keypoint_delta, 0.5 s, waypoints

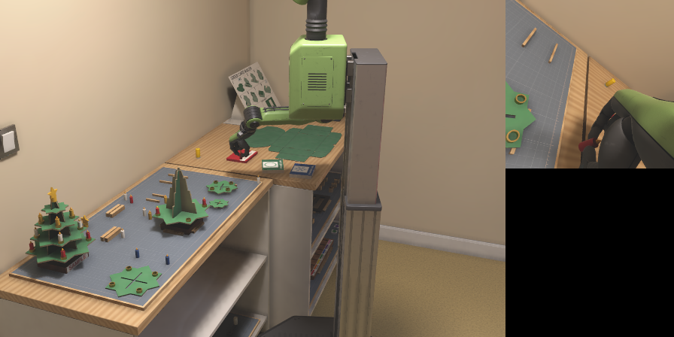R -55 831 2145, 19 97 14, -72 4 70, 2, tips 17 34 107, 19 56 108, 7 45 64, -10 42 58. Base. Camera 949, 0 38 92, 100 1 0

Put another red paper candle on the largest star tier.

R500500499497500505503500499t500502499i501496498r500499501 B500500665
